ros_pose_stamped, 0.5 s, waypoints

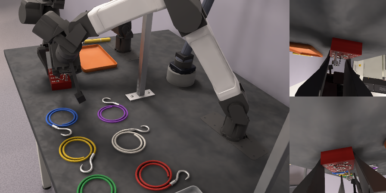R 371 -208 779, 13 56 -82, -98 21 -1, 60. L 377 -123 807, -14 -77 -63, 98 -20 2, 32. Camera 655 660 1274, -51 -67 -55, -83 56 9
right_pose: {position: {x: 0.3715, y: -0.2076, z: 0.7788}, orientation: {x: -0.602, y: 0.738, z: 0.187, w: 0.240}}
right_gripper: {position: 0.0599}
left_pose: {position: {x: 0.3766, y: -0.1233, z: 0.8067}, orientation: {x: 0.701, y: 0.567, z: -0.329, w: 0.280}}
left_gripper: {position: 0.0320}

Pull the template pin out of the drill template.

right_pose: {position: {x: 0.3716, y: -0.2078, z: 0.7788}, orientation: {x: -0.602, y: 0.739, z: 0.187, w: 0.240}}
right_gripper: {position: 0.0550}
left_pose: {position: {x: 0.3720, y: -0.1226, z: 0.8047}, orientation: {x: 0.701, y: 0.567, z: -0.337, w: 0.271}}
left_gripper: {position: 0.0061}
